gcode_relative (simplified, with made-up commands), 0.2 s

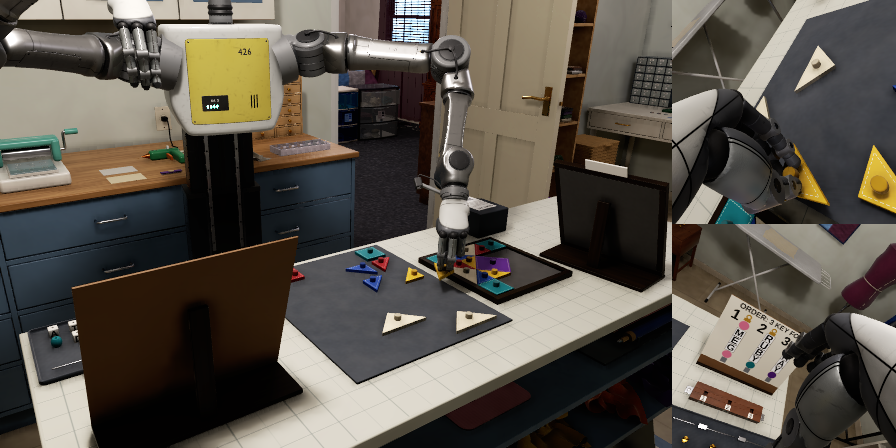R 531 -239 1318, 0 0 -100, 100 0 0, 104, tips 9 -10 133, 25 112 135, 7 113 135, -11 113 131. L 626 365 884, 0 0 -100, -87 49 0, 6, tips 17 -40 134, 26 -63 136, 6 -61 135, -11 -45 62. Base. Camera 1603 -327 1423, -86 37 -35, 39 92 0

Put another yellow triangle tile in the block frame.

T1 G91 G1 X-0.4 Y0.3 Z0.2
T2 G91 G1 X-11.3 Y30.6 Z3.3 A0.2 B0.1 C11.2 S0.0
T2 M100 (ring) 0.0 -1.0 -1.8
